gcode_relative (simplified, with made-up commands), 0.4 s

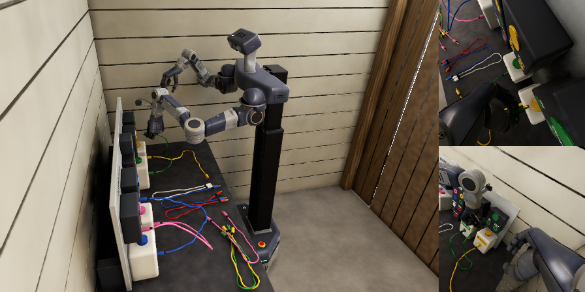R 427 -231 385, 15 23 -96, 94 27 22, 24, tips 15 28 124, 23 66 125, 7 67 125, -10 40 66, -21 39 60. L 571 -14 230, 30 -58 -75, 3 -78 62, 8, tips 15 -34 124, 24 -58 126, 7 -57 125, -10 -43 56, -22 -42 51. Base. Camera 580 1482 1014, -22 -83 -51, -97 25 2

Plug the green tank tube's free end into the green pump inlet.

T1 G91 G1 X0.0 Y0.0 Z0.0 A0.0 B0.0 C0.0 S23.9
T2 G91 G1 X3.1 Y-0.2 Z1.1 A0.0 B0.0 C0.0 S0.0
